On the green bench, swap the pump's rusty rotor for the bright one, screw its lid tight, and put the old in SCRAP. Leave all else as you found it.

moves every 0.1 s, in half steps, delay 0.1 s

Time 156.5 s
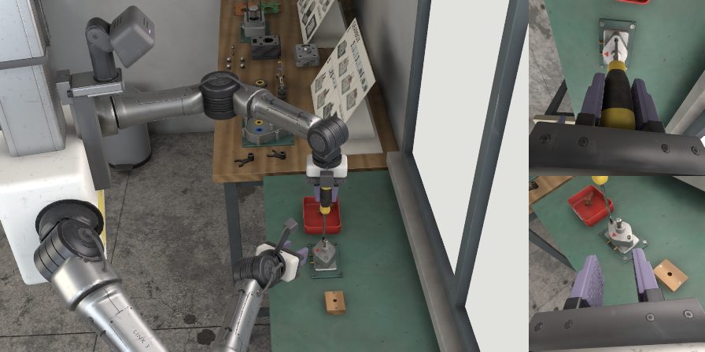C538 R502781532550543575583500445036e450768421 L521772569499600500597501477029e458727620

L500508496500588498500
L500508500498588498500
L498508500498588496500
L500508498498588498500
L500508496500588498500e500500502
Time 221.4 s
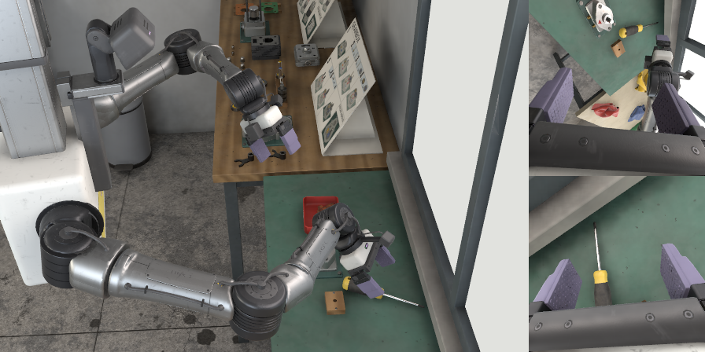C538 R551791517561574474461499408094e481744460 L494745578544584468570445454094e433718662

done
